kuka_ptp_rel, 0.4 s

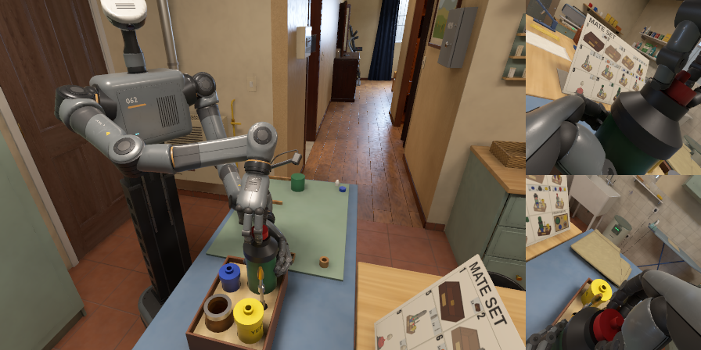R joints 69 7 -53 57 23 -108 106, 684 -25 229, -1 -1 -100, 52 -85 0, 40, tips 18 21 124, 26 77 124, 6 78 124, -14 43 56. L joints 18 3 -23 78 23 -19 64, 683 -18 114, 32 -88 -34, -94 -34 1, 72, tips 16 -4 124, 28 -92 125, 6 -93 124, -14 -43 56. Torso joints 801. Base. Camera 1106 -380 663, -66 59 -46, 68 73 -4

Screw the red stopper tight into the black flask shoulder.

R: PTP_REL {A1 -7.35, A2 17.26, A3 -2.79, A4 25.23, A5 6.00, A6 20.79, A7 -32.13}
R: GRIP(58.5)
R: SET_thumb({thumb_x -0.6, thumb_y -12.6, thumb_z 0.3})
R: SET_index({index_x 0.4, index_y 6.6, index_z 0.2})
R: SET_middle({middle_x 0.0, middle_y 5.2, middle_z 0.0})
R: SET_ring({ring_x 0.0, ring_y -3.4, ring_z 7.4})
L: PTP_REL {A1 0.06, A2 0.39, A3 -0.04, A4 0.18, A5 0.48, A6 -0.06, A7 0.04}
L: GRIP(56.8)
L: SET_index({index_x 0.0, index_y 0.9, index_z -0.8})
SET_torso({t1 -1.2})
